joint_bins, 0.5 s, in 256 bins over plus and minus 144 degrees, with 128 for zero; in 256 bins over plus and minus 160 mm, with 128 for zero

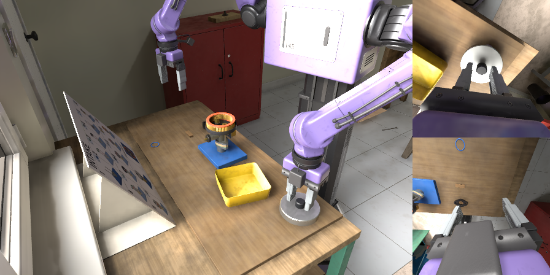R joints 161 10 -15 121 4 -45 0, 416 -353 192, 0 0 -100, 0 -100 0, 94. L joints 114 39 38 102 88 60 -146, 491 227 53, 0 0 -100, -1 100 0, 40. Torso joints 761. Base. Camera 1010 465 606, -56 -62 -55, -71 70 -6

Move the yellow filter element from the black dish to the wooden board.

128 128 128 128 128 128 128 255 133 124 131 132 131 132 141 75 128 128 128 128
